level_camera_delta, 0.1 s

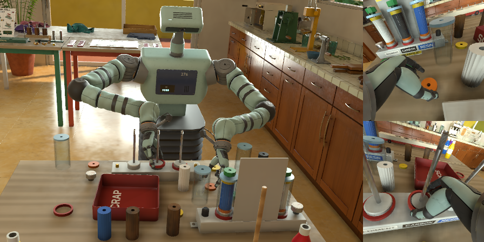R -46 656 1245, 46 86 -21, -41 0 -91, 33, tips 13 10 105, 13 75 107, 6 38 53. L 153 684 1182, -44 86 -24, -47 0 88, 38, tips 13 -5 105, 12 -73 106, 5 -37 63. Base. Camera 1518, 2 37 93, 100 -7 0

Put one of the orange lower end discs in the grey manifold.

R501509500500500500485t502517497i501482499m500500500 L500512499500500500499t500500500i500501500m500500500 B500500500
